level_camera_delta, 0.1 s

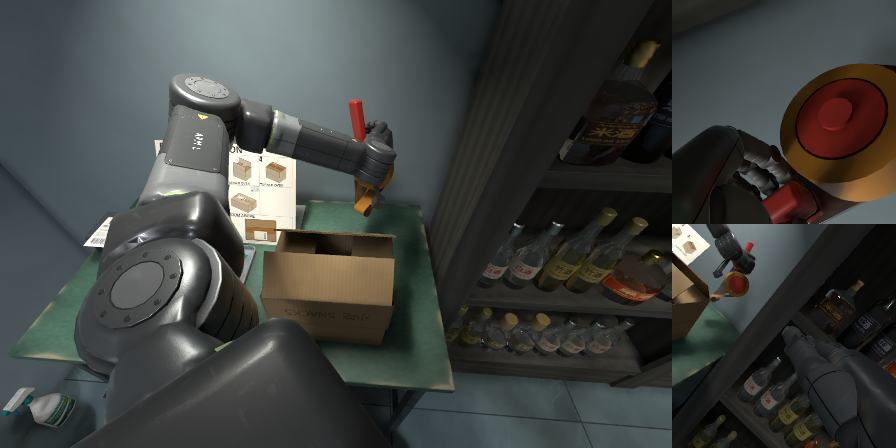R 448 285 -74, -5 94 34, -16 -34 93, 28, tips 55 104 74, 26 141 100, 4 153 102, -18 145 97, -40 121 87. L 65 404 685, -50 34 80, -85 -1 -53, 16, tips 17 -30 124, 26 -60 125, 5 -60 125, -12 -60 121, -26 -59 109. Base. Head 52 46. Camera 1463, 0 72 70, 100 0 0

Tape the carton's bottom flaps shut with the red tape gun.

R500500500500500500499t500500500i501502497m500500500r500500500l499502497 L500459501509516503485t501459480i493524488m500511495r500506498l500502500 B500500500 E499500
